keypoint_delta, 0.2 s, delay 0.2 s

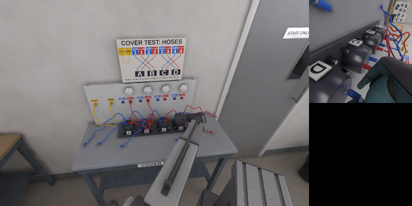R 188 736 833, -3 50 87, -98 15 -12, 8, tips 15 29 122, 15 67 123, 6 36 87, -8 32 78, -18 32 70. Base. Head -64 35. Camera 1696, 0 58 82, 100 0 0

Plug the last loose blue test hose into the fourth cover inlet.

R503492479505499500496501499t500500501i500499500m500500499r500500500l500500500
